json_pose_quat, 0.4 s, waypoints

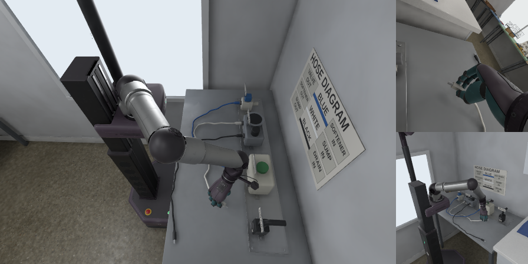R 420 -292 58, 1 -1 -100, -67 -74 0, 9, tips 14 34 125, 25 59 126, 5 58 125, -13 53 123, -28 53 109. Base. Camera 364 -591 975, -6 60 -80, 100 5 -4
{"arm": {"position": [0.420, -0.292, 0.058], "rotation": [0.004, 0.934, -0.358, 0.009], "gripper": 0.009, "thumb": [0.014, 0.034, 0.125], "index": [0.025, 0.059, 0.126], "middle": [0.005, 0.058, 0.125], "ring": [-0.013, 0.053, 0.123], "little": [-0.028, 0.053, 0.109]}, "base": [0.000, 0.000, 0.000]}

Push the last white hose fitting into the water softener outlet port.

{"arm": {"position": [0.427, -0.230, 0.062], "rotation": [0.002, 0.995, -0.104, 0.008], "gripper": 0.000, "thumb": [0.020, 0.072, 0.105], "index": [0.019, 0.037, 0.117], "middle": [0.005, 0.048, 0.121], "ring": [-0.012, 0.046, 0.120], "little": [-0.027, 0.054, 0.109]}}
